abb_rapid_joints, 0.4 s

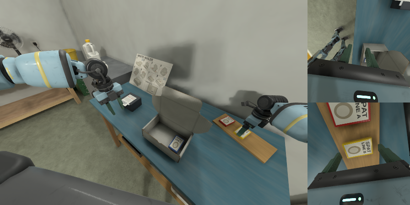R joints 88 41 -72 51 76 -85 -33, 598 -437 49, -1 0 -100, 66 -75 0, 110. L joints 132 53 -118 104 -68 73 -82, 467 265 202, -4 -19 -98, 82 -57 8, 40. Torso joints 475. Base. Camera 149 17 563, 74 15 -66, 20 -98 0
T_ROB_R: MoveAbsJ [87.8,41.3,-72.3,51.0,75.7,-84.8,-33.0], vmax, fine, tool0;
T_ROB_R: g_MoveTo 109.9;
T_ROB_L: MoveAbsJ [132.4,53.3,-118.0,103.9,-67.6,73.0,-81.9], vmax, fine, tool0;
T_ROB_L: g_MoveTo 40.2;
Set_torso [474.8];
Set_base [0.0,0.0,0.0];

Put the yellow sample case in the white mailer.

T_ROB_R: MoveAbsJ [86.0,40.3,-72.2,49.0,75.2,-82.6,-33.9], vmax, fine, tool0;
Set_base [0.0,0.1,0.0];
